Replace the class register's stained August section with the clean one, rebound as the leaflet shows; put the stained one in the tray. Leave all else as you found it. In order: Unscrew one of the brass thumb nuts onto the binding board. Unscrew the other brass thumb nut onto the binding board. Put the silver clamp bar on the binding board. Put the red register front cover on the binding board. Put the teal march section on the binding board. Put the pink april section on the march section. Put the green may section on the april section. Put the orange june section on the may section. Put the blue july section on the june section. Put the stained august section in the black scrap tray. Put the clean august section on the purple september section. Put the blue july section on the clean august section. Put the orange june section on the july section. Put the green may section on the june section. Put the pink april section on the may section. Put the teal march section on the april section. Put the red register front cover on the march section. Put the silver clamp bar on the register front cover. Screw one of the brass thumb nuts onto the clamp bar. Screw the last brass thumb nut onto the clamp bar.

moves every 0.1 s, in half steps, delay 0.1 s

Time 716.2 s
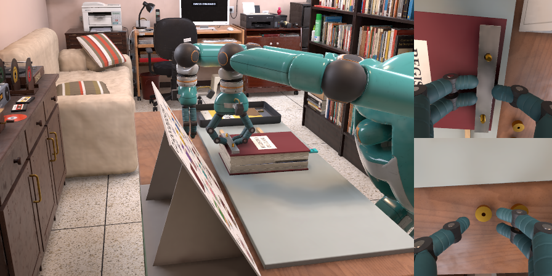C520 R487610569500600501518501402035t500473646i512526646m488526647e540562622 L518604527501600500402501482015t500519629i512486630m488486630e573551478

Lt500496498i500503499m500503499
Lt500499500i500501500m500501500
Lt500501500i500499500m500499500
Lt500502500i500498500m500498500
L500500500t500503500i500497500m500497500
Lt500504500i500496500m500496500
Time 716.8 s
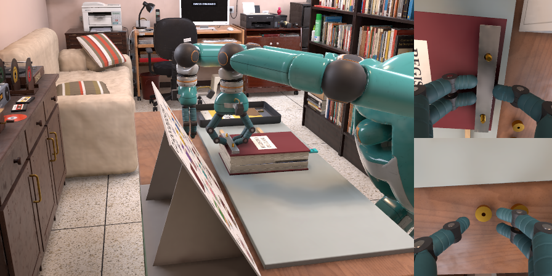C520 R487610569500600501518501402035t500473646i512526646m488526647e540562622 L518604527501600500402501482018t500520629i512485631m488485631e573551478

Lt500505500i500492500m500494500
Lt500502500i500494500m500495500
Lm500496500
R500502500t500501500i500501500
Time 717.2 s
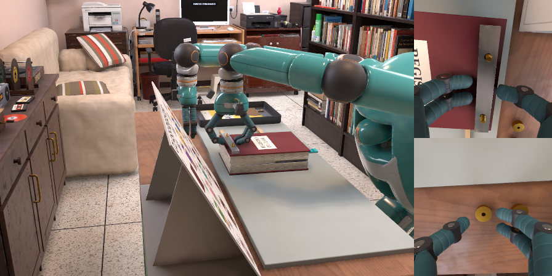C520 R487610569500600501518501402035t500473646i512526646m488526647e540562622 L518604527501600500402501482029t500525629i512479631m488479631e573551478

R499514501t500504499i500498500m500497500
R500528503t500501500m500498500
R500534503t500503499m500498499
R500530503t500499500m500500501
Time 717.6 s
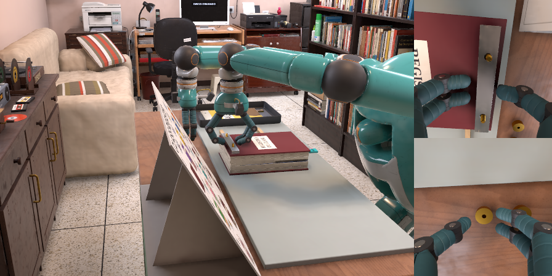C520 R487613570500600501518501402032t500476645i512524646m488524646e540564622 L518604527501600500402501482030t500524629i512477631m488477631e573551478

R500516500m500501500
hold
hold
hold
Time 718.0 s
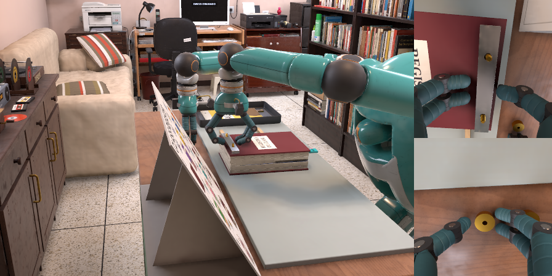C520 R487617570500600501518501402032t500475645i512524646m488524646e539566623 L518604527501600500402501482030t500524629i512477631m488477630e573551478

Rt500504500i500496500m500495500
Rm500496500
Rt500504500m500496500
Rt500504500i500496500m500496500
Rt500504500m500496500
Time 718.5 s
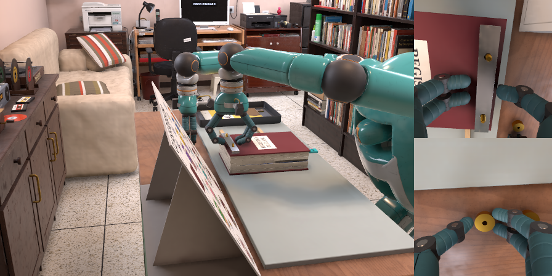C520 R487617570500600501518501402024t500479645i512520646m488520646e539566623 L518604527501600500402501482030t500524629i512477631m488477630e573551478

Rt500504500i500496500m500496500
Rt500502499i500499499m500498499
Rt500507497i500495498m500494498
Rt500513495i500491497m500490497
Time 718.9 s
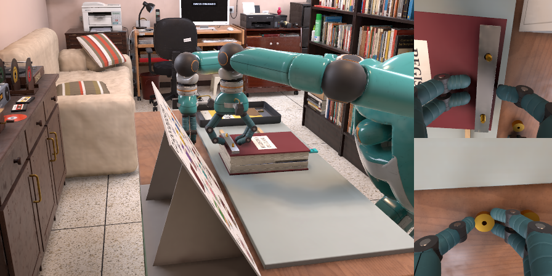C520 R487617570500600501518501402019t500481645i512518646m488518646e539566623 L518604527501600500402501482030t500524629i512477631m488477630e573551478

Rt500513495i500491497m500490496
R500490500t500513495i500490497m500489496 L500494500
R500472500 L500486500
R500450500 L500476500
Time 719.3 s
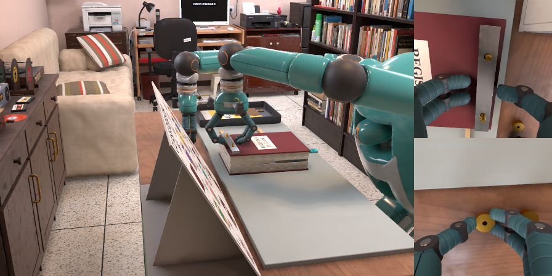C520 R487615570500600501518501402016t500483644i512516646m488517646e539565623 L518603527501600500402501482030t500524629i512477631m488477630e573551478

R501436499 L500468500
R503422494500494500500 L511462485
R508410485500484500500 L528460459
R523424463500460500500e503458470 L545466433
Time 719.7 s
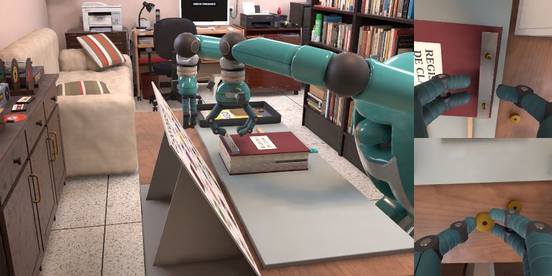C520 R488600569500600500521500402016t500483644i512516646m488517646e540560621 L519596525500600500402500482030t500524629i512477631m488477630e575548477

R541460438500426500500e500472470 L555478418
R552488423501404499500 L558486415
R554498416500398497500 L558488415
R555502418500396497500 L560490414
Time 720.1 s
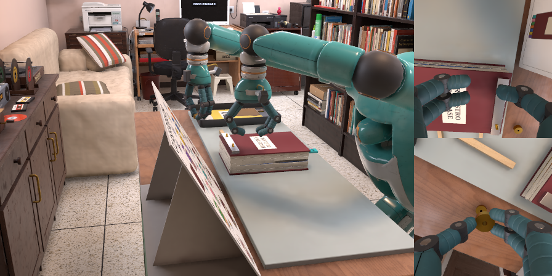C520 R497592555500600501571501430016t500483644i512516646m488517646e540554614 L531591507500600500402500482030t500524629i512477631m488477630e583543458

R555502418499396499500 L560486414e563492424
R555502418499396499500e501498450 L558488415e567490431
R555502418499398499500e504494448 L558488415
R555500418500398500500 L558486412
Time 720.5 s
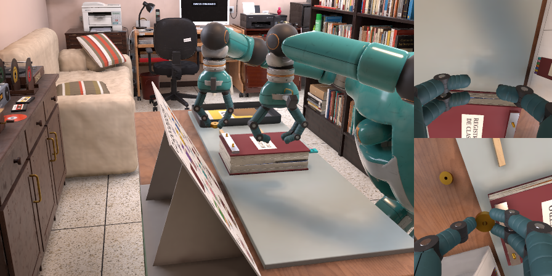C520 R509593537500600501600500501016t500483644i512516646m488517646e539555604 L544588488499600500402499482030t500524629i512477631m488477630e597542441

R555502418500396500500 L558488412
R554502422499400499500 L557490417
R549502429499408499500 L551488425
R536502444499424499500 L543490440
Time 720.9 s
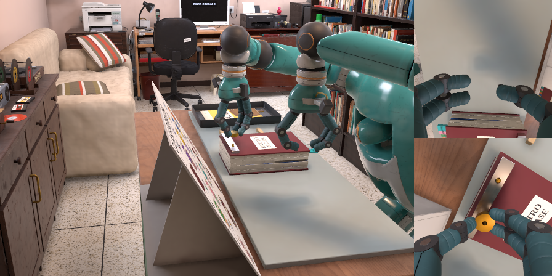C520 R519593522500600501577500563016t500483644i512516646m488517646e541555590 L555586471499600500402499482030t500524629i512477631m488477630e614543428

R515504465500446500500 L531494456
R501506483500470500500 L517496474500500497500
hold
hold
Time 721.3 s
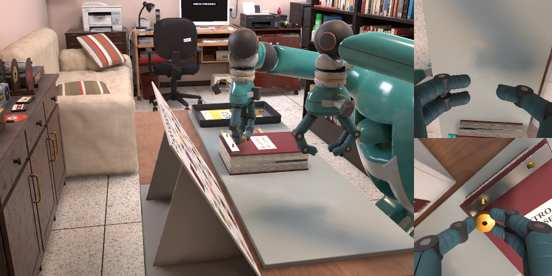C520 R524594513500600501544499590016t500483644i512516646m488517646e543556582 L562585461500600500402500483030t500524629i512477631m488477631e623544423

R499500501499500501500 L500500500
hold
R500498500500500500500
R494500503
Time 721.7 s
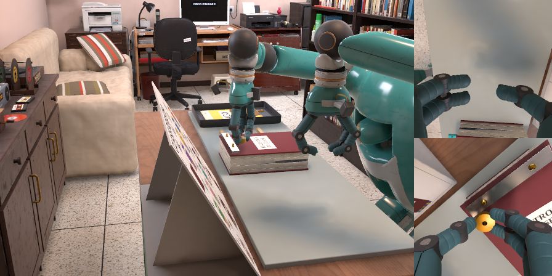C520 R524594513500600500543500590016t500483644i512516646m488517646e543556583 L562585461501600500402501483030t500524629i512477631m488477630e623544423

R485500508
R478502512
R478500512e498494504
R484504506e498492504
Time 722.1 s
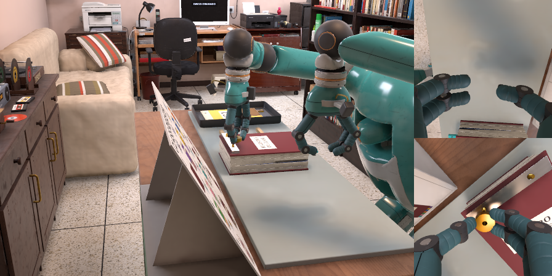C520 R520594515500600500543500590016t500483644i512516646m488517646e543556583 L562585461501600500402501482030t500524629i512477631m488477630e623544423

R493506504e499498501
R499510501
R500512500
R501510499
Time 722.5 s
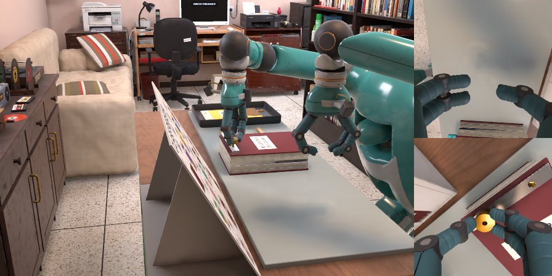C520 R519596515500600500543500590016t500483644i512516646m488517646e542556584 L562585461501600500402501482030t500524629i512477631m488477631e623544423

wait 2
R500500500
hold
R500500500500508500500t500520491i500485494m500483493
R500500500500524500500t500525487i500481492m500479491
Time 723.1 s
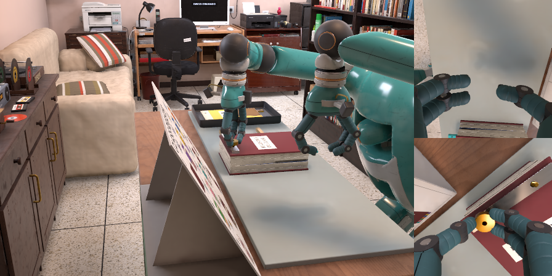C520 R519597515500600500543500590016t500483644i512516646m488517646e542557584 L562585461501600500402501482030t500524629i512477631m488477630e623544423

R499500501500546500500
R499500501500564500500
R499500501500582500500t500524488
R499500501500598500500e500494500
